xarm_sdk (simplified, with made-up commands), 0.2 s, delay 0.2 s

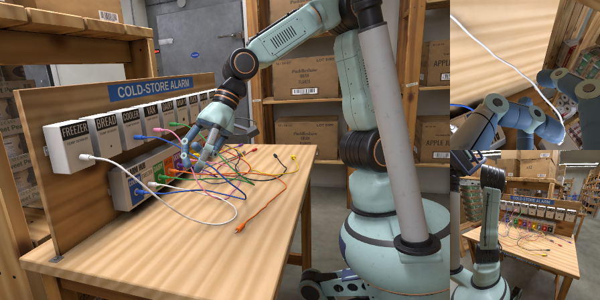R 343 330 171, 29 51 -81, 40 71 58, 33, tips 0 28 103, 20 12 147, -19 11 147. Base. Camera 43 893 371, 37 -89 -26, -93 -36 -8
arm.set_servo_cartesian([343.4, 330.0, 170.8, 144.3, 0.3, 150.4])
arm.set_gripper_position(198)
arm.move_thumb(0.0, 28.3, 102.5)
arm.move_index(19.7, 11.5, 146.9)
arm.move_middle(-19.4, 11.4, 146.8)
base.move(0.0, 0.0, 0.0)

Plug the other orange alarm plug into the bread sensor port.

arm.set_servo_cartesian([301.5, 306.1, 132.6, 144.7, 0.0, 163.8])
arm.move_thumb(0.0, 28.8, 102.3)
arm.move_index(19.2, 11.3, 146.6)
arm.move_middle(-19.2, 11.3, 146.7)
